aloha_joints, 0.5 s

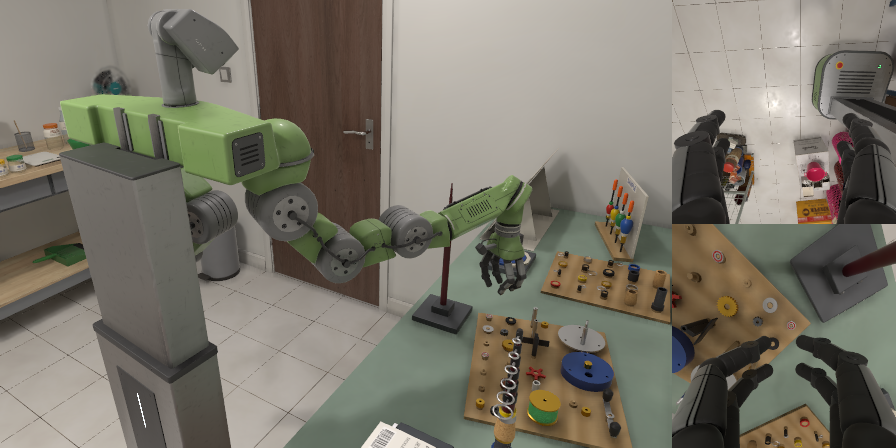R joints 26 40 41 21 45 -128 -45, 607 -456 128, 0 0 -100, 43 90 0, 27, tips 18 -21 146, 18 22 147, -18 21 147, -18 -21 146. L joints 99 -54 88 82 114 155 105, 36 472 102, 0 0 -100, 0 -100 0, 126, tips 18 74 147, 18 -74 147, -18 -74 147, -18 74 147. Torso joints 687. Base. Camera -528 -825 820, 71 57 -41, 62 -79 -3
[1.733, -0.941, 1.531, 1.424, 1.988, 2.705, 1.826, 1.00, 0.018, 0.074, 0.147, 0.018, -0.074, 0.147, -0.018, -0.074, 0.147, -0.018, 0.074, 0.147, 0.454, 0.697, 0.712, 0.372, 0.793, -2.228, -0.783, 0.21, 0.018, -0.021, 0.146, 0.018, 0.022, 0.147, -0.018, 0.021, 0.147, -0.018, -0.021, 0.146, 0.687, 0.000, 0.000, 0.000]

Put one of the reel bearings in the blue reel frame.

[1.731, -0.941, 1.530, 1.425, 1.987, 2.705, 1.827, 1.00, 0.018, 0.074, 0.147, 0.018, -0.074, 0.147, -0.018, -0.074, 0.147, -0.018, 0.074, 0.147, 0.454, 0.700, 0.708, 0.371, 0.792, -2.226, -0.784, 0.21, 0.018, -0.021, 0.146, 0.018, 0.021, 0.147, -0.018, 0.022, 0.146, -0.018, -0.022, 0.146, 0.687, -0.016, -0.014, 0.033]
